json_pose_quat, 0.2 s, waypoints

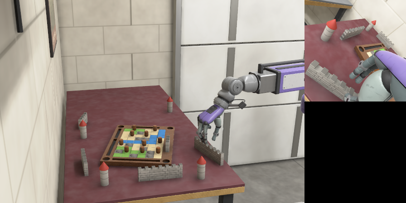R 690 112 76, 0 0 -100, 97 24 0, 29, tips 15 25 122, 24 69 123, 6 70 123, -9 31 78, -18 33 70. Base. Camera 1203 1351 672, -21 -93 -32, -97 22 -1
{"arm": {"position": [0.690, 0.112, 0.076], "rotation": [0.001, 0.616, 0.788, 0.000], "gripper": 0.029, "thumb": [0.015, 0.025, 0.122], "index": [0.024, 0.069, 0.123], "middle": [0.006, 0.070, 0.123], "ring": [-0.009, 0.031, 0.078], "little": [-0.018, 0.033, 0.070]}, "base": [0.000, 0.000, 0.000]}

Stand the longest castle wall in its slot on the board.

{"arm": {"position": [0.690, 0.112, 0.061], "ring": [-0.009, 0.031, 0.077], "little": [-0.018, 0.032, 0.070]}}
